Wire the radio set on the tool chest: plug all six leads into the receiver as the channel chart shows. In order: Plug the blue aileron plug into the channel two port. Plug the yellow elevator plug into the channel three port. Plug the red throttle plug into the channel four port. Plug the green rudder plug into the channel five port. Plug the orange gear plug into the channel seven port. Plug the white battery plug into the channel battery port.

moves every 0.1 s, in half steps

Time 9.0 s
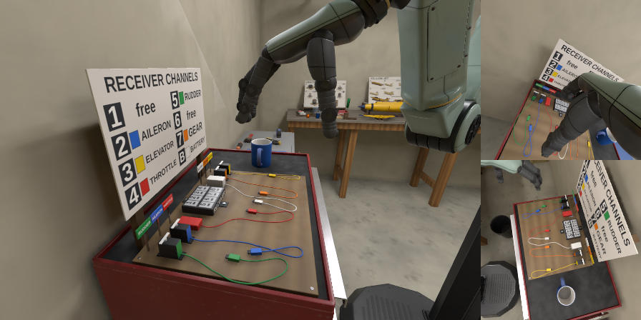C523 R517521335489599496410491543115t519487648i527625649m505626650r484626645e602530360

hold
Rm500498500
Ri497500500m500477498r500488501
Ri495500500m501448482r500451492
Ri493500499m502437455r502431465
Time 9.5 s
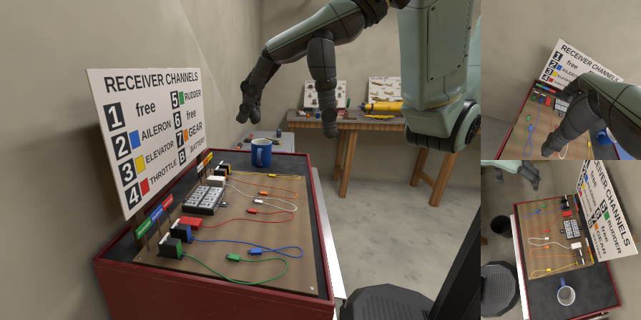C523 R517521335489599496410491543105t519487648i524625649m505597645r484605646e602530360

Rm502456451r503443438
Rm502482466r504475447
Rm501496487r501495472
Rm500498492
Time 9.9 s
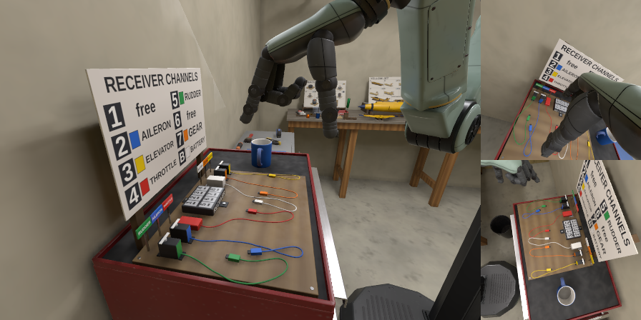C523 R517521335489599496410491543081t520487647i520621650m508553595r487549582e602530360

Ri500501500m500500494
R504512501496504507500t500503501i500497500m500500496
R510530504491512516500t500507501i500493500
R515544508485518526500t500510501i500491500
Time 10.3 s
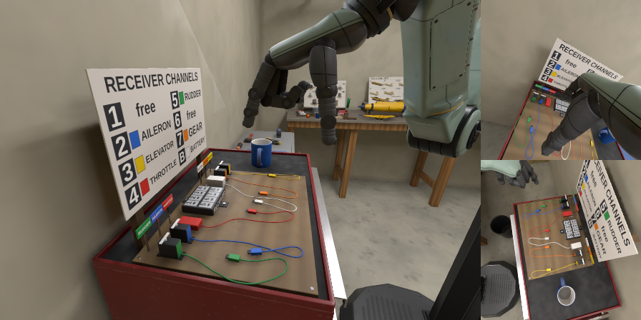C523 R518524336483598493413488547075t520490648i520616650m508553590r487548580e606534362

R519552509478522537500t500510500i500491500
R520556510471526541500t500510500i500490500
R519558509467526540500t500510500i500490498
R519560509464530535500t500510500i500490492
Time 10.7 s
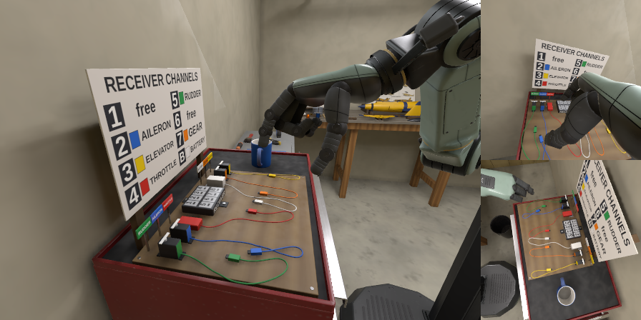C523 R520535337453586480428476566055t520504649i520603649m508553590r487548580e625549371

R519560506462536525500t500510495i501490487
R519560506463542515500t500511488i502491484
R517558505468552506500t501510484i502491489
R517558505474560499500t502507486i502491495
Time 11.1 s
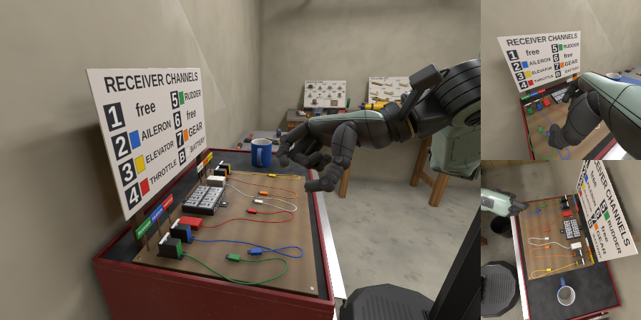C523 R524548339435572477457490590033t521519637i522589632m508553590r487548580e634554375

R516554503480564496500t502507491i501491498
R514552502487564497500t501508496i501490500
R514544502494556498500t500510499i500495500
R513538503499546499500i501495500
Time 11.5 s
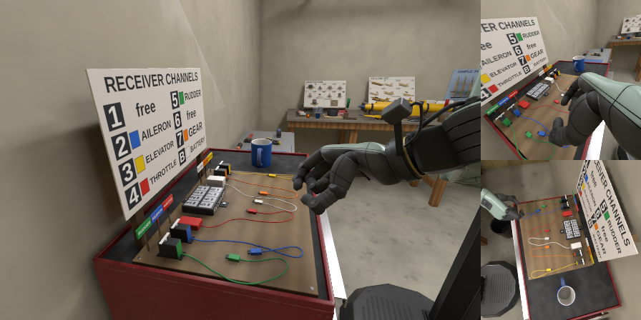C523 R527559340430571501502501600018t522529629i523578631m508553589r487548580e628549365

R510534504500536500500t500506500
R509526502501526501500i500499499
R504512501t501503497i501493497m500500498r500500498
Rt500499499i500499500m500500501r500500499
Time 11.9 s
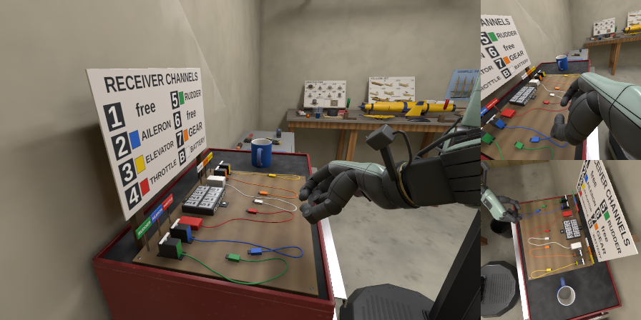C523 R529565341430570515522500598009t522535628i524574629m508553589r487548580e625546361

R501498501500500497500t500501500m500500501
Rt500503500i500499500m500500501
Rt501510497i502491496m500500496r500501497
R497500500t500501501i500501501m500500499r500500501
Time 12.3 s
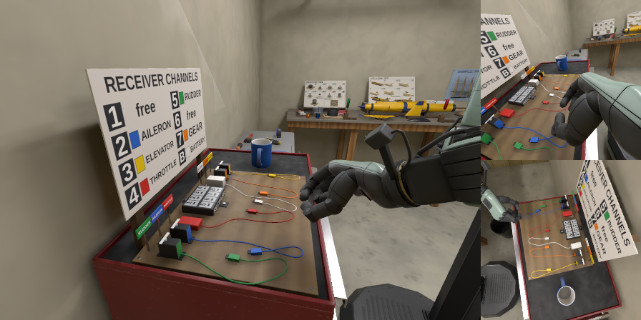C523 R529565341431571515522500598003t523539627i525570629m508552588r487548578e625545361

R497500503m500500501 B500500501
B500500502
R500500503 B500500503
R499500504500502500500 B500500505
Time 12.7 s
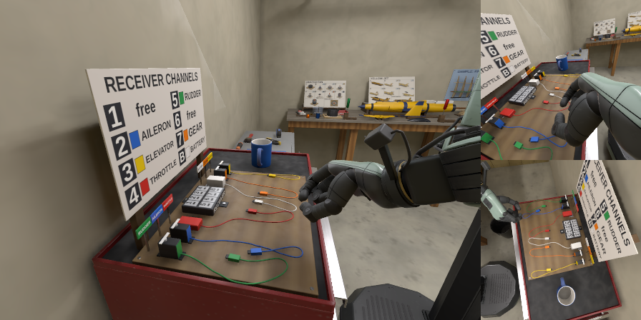C523 R529565341431571515521500598007t522538629i524574631m508552589r487548580e625545361

R498500506 B500500506
R496500507500502500500 B500500507
R497500513 B500500508
R495500517500502500500 B500500510
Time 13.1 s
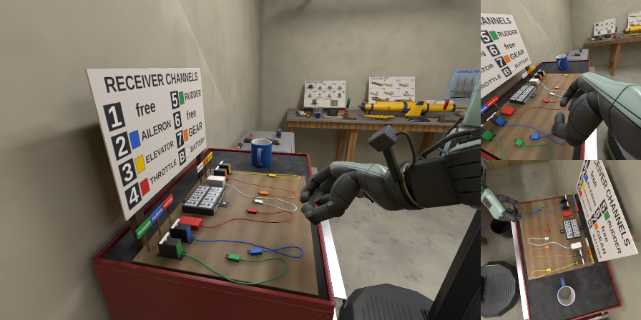C523 R529565340431571514521500598007t522537629i524575631m508552589r487548580e625546360

R495500517500504500500 B500500511
R494500519500504500500 B500500511
R491500522500504500500 B500500512
R490500526500506500500 B500500514
